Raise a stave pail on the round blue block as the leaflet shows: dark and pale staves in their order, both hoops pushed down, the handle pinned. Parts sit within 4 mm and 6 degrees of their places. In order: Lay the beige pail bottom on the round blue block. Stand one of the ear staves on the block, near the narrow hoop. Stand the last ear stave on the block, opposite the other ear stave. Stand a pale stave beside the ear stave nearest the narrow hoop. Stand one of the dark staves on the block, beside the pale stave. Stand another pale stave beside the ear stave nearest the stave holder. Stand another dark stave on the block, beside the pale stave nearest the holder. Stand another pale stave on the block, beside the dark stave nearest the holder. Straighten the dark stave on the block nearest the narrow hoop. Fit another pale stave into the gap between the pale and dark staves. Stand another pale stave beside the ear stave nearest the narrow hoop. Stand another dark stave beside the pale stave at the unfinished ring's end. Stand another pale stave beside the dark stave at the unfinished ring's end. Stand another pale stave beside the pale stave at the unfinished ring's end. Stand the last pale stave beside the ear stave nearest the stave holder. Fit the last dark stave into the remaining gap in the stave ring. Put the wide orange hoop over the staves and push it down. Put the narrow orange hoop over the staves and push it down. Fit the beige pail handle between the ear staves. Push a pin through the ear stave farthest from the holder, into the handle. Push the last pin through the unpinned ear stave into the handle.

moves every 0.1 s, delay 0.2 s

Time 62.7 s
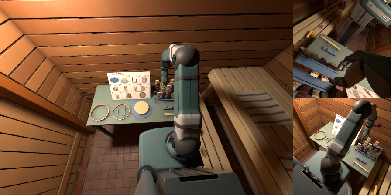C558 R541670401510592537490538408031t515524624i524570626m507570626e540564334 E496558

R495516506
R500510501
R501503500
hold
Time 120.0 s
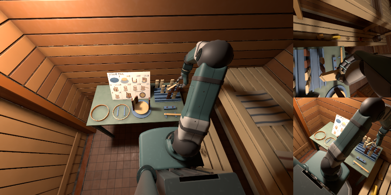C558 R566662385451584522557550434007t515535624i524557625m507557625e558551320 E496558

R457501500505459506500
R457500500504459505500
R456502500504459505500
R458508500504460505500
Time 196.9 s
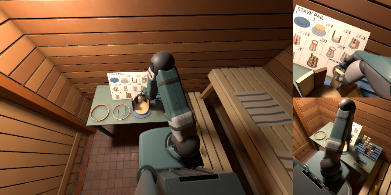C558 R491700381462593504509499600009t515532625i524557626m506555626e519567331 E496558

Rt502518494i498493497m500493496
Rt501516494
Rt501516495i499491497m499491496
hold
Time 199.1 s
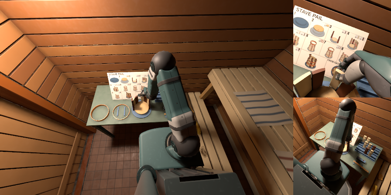C558 R492700382463593506509498600006t515534625i524556625m506555625e519567331 E496558

hold
hold
R500501499
Rt503517494
R500501498
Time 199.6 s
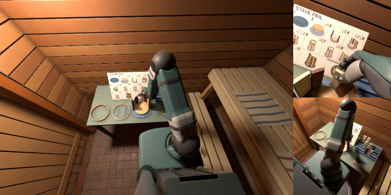C558 R493700382463593505509499600006t515534625i524556625m506555625e520567331 E496558

R500501498t502513496i498494498m499493497
R500501499t500504499i499498499m500498499
Rt499499500i500501500m500501500
Rt500497500i500503500m500503500
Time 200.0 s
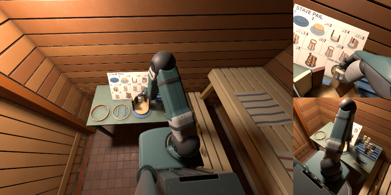C558 R493700381463593505509498600007t515534625i524557626m506555626e519567331 E496558

Rt500495500i500505500m500505500
Rt500489499i501513499m500514499
Rt500492500i500510500m500511500
Rt500496500i500506500
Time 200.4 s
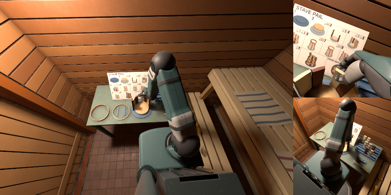C558 R493700381463593505509499600018t515529625i524562625m506562625e519567332 E496558

hold
hold
Rt500501500
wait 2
R498495500500500500500
R495490500500499500500
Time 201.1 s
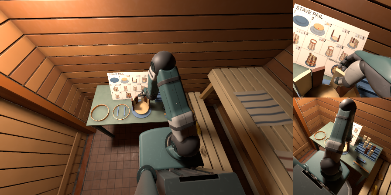C558 R493700381463593505509499600029t515525625i524568625m506569625e519567332 E496558

R492483499500498500500
R490479499500496498500
R487482498502489493500
R484489496504482488500
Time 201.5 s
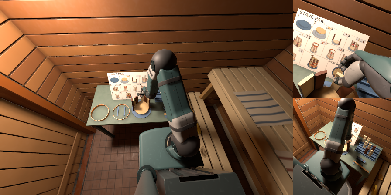C558 R490694381464593504506498600029t515525625i524568625m506569625e519562327 E496558

R483494495505477484500
R484498494505475482500
R483499493506474482500
R483499493506473482500
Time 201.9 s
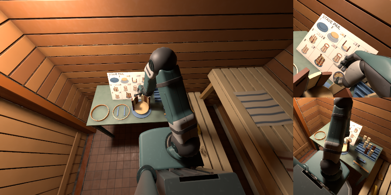C558 R484691379482598502477494597029t515525625i524568625m506569625e517559324 E496558

R484499493506473483500
R484500492506475484500
R489503494504482489500
R493504496503489494500
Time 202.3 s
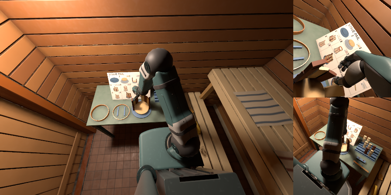C558 R479691376507599509439497579029t515525625i524568625m506569625e513558321 E496558

R496503498502495497500
hold
R500500500500500500500
R500500500
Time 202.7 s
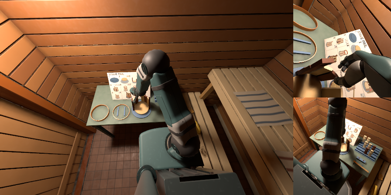C558 R476692375514598515428499569029t515525625i524568625m506569625e511559320 E496558

hold
R499505500
R499510500
R500514500
R500515501
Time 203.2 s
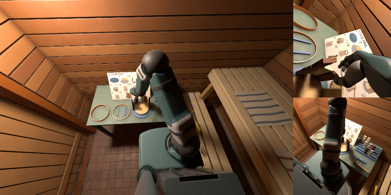C558 R476693375513598515428499569029t515525625i524568625m506569625e510559321 E496558

R500513501
R500509500
R500505499
hold
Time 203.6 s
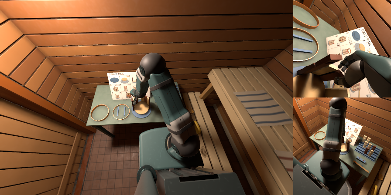C558 R476699375514598515428500569029t515525625i524568625m506569625e509564324 E496558

R500500500
Rt500506500i500495500m500495500
hold
Ri500495500m500494500
Rt500505500i500495500m500494500
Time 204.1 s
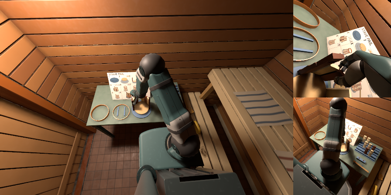C558 R476700375513598515428499569024t515527625i524566625m506567626e508565324 E496558

Rt500505500i500495500m500495500
Rt500505500i500495500m500494500
Rt500505500i500495500m500494500
Rt500501500i500495500m500494500
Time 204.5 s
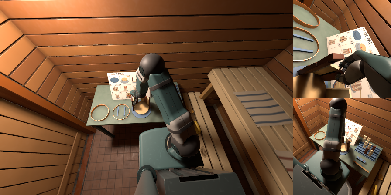C558 R476700375513598515428499569012t515534625i524560625m506560626e508565324 E496558

Rt500502499i500498500m500498499
Rt500508497i499497499m500497498
Rt501516495i498496498m500495497
Rt502519494i498493497m499493496
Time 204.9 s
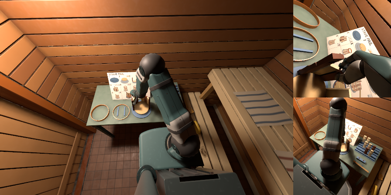C558 R476700375513598515428499569009t515533625i524557626m506557626e508565324 E496558

Rm499492496
Ri499492497
Rt501516494
hold
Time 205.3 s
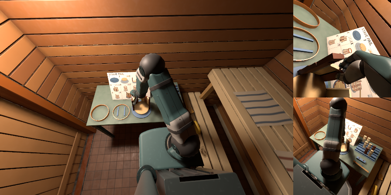C558 R476700375513598515428499569006t515536624i524558626m506557626e508565324 E496558

hold
R500500500501500500500
R499499501502500501500
R499498501502500501500
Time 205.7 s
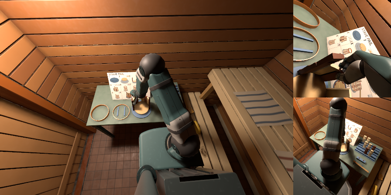C558 R476700375513598515428499569006t515536624i524557625m506557626e508565324 E496558

R499498500502500501500
R500498500
hold
hold
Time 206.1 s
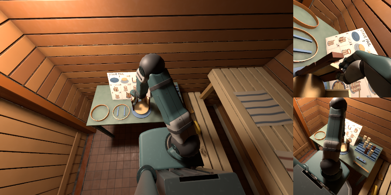C558 R476700376512598518428496569006t515536624i524557625m506557626e508565324 E496558

hold
hold
hold
hold
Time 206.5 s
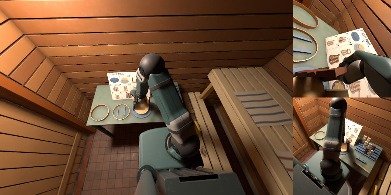C558 R476699376512598518428496569006t515536624i524557625m506557626e508565324 E496558

hold
hold
hold
hold
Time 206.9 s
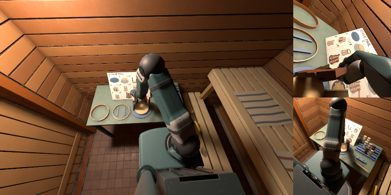C558 R476699376512598518428496569006t515536624i524557625m506557626e508565324 E496558

hold
R499500499
R498501498500500501500
R499502498
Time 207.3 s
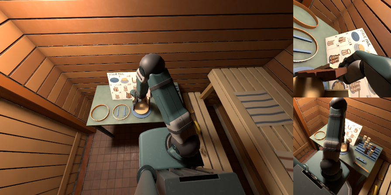C558 R476699376512598518428496569006t515536624i524557625m506557626e508565324 E496558

R500502499
hold
hold
hold
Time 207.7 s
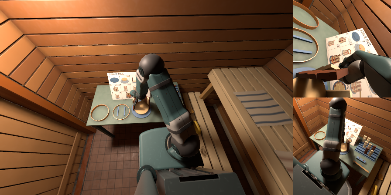C558 R475700375511598518428496569006t515536624i524557625m506557626e508566324 E496558

hold
Rt501513496i498493498m500493497
Rt500505499i499497499m500497499
Rt500499500i500501500m500501500
Rt500497500i500503500m500503500
Rt500496500i500505500m500505500
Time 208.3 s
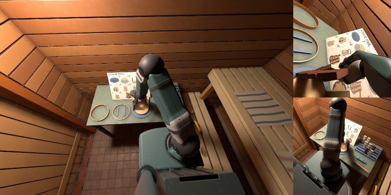C558 R475700375511598518428495569007t515535625i524557626m506557626e507566325 E496558

Rt500485499i500513499m500514499
Rt500483500i500517500m500517500
hold
Rt500494500i500507500m500506500
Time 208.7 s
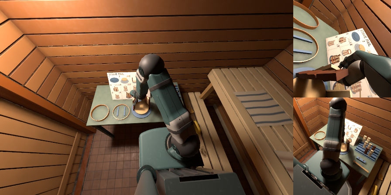C558 R475700375511598518428496569025t515527624i524566625m506567625e508566324 E496558

hold
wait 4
R499500499
R497500499
R496500499
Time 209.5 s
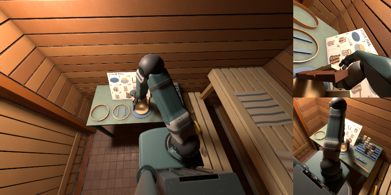C558 R475700375511598518428496569044t515517624i524576625m506576625e508566324 E496558

R495499499500499500500
R495499499
R496499500500499500500
R496499499
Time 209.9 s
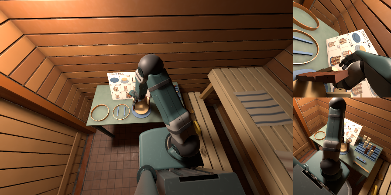C558 R473700374511598518427496568044t515517624i524576625m506576625e507566324 E496558

R495499499500499500500
R495499499
R497500499500499500500
R498500499
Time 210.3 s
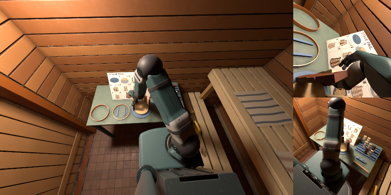C558 R471700374510598518426496567044t515517624i524576625m506576625e506566324 E496558

hold
hold
hold
R500500500499500499500
R500500500499499498500
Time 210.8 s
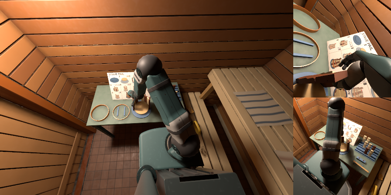C558 R470700374510598518426496567044t515517624i524576625m506576625e505566323 E496558

R500499500499499498500
R500499500498499498500
R499500501498499498500
R499500501498498497500
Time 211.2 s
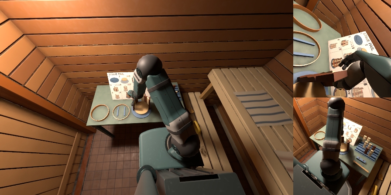C558 R470699374513598516425499566044t515517624i524576625m506576625e506565323 E496558

R500500500498498497500
R500500500498499498500
R499499500498499498500
R499498500498499498500
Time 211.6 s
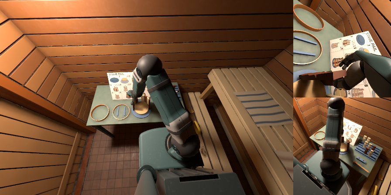C558 R470700374516598514423504564044t515517624i524576625m506576625e505565323 E496558

R500496500
R500494500
R501493500
R501493500
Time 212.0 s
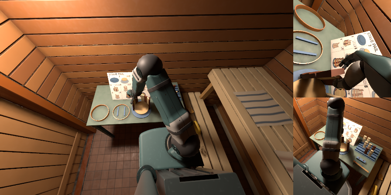C558 R470698374518598512423507563044t515517624i524576625m506576625e506564322 E496558

R501492500
R501490501
R502490502
R502491502
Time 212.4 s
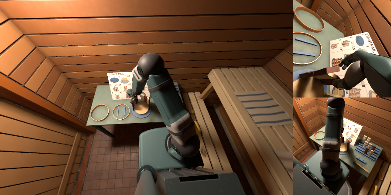C558 R470694374518598512423507563044t515517624i524576625m506576625e507561320 E496558

R501494501
hold
hold
hold
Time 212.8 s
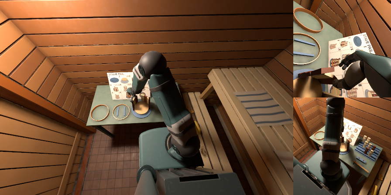C558 R471692375518598512423507564044t515517624i524576625m506576625e508559319 E496558

hold
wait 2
R500491501
R500482501500501500500
R501474500
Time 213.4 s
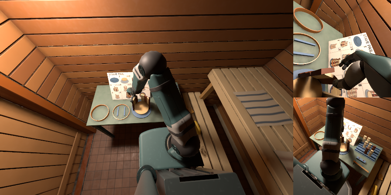C558 R471692375518598512423507564044t515517624i524576625m506576625e508559319 E496558

R503471500499503501500t500506500i500495500m500495500
R511479505494512504500
R520491510489523507500m500495500
R530498515485533510500t500501500i499500500m500499500
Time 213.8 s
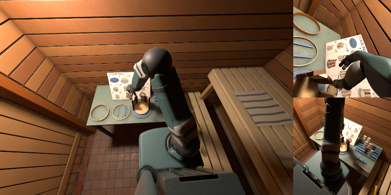C558 R471682375518598511424506565043t515518624i524576625m506575625e512553314 E496558

R537499517483541511500t500506499i499497500m500497499
R540500517483544512500t500502500i500499500m500499500
R541500517484546511500t501507499i500496500m500496499
R542501516485546511500t500501500i500499500m500499500
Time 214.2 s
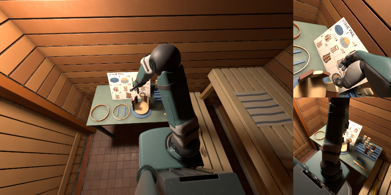C558 R482679379503599485461515591033t515523624i523572625m506571625e519551316 E496558

R542501516486546510500t500498500m500500501
R543501515487547509500m500501501
R543501514487547508500
R541501513488546507500
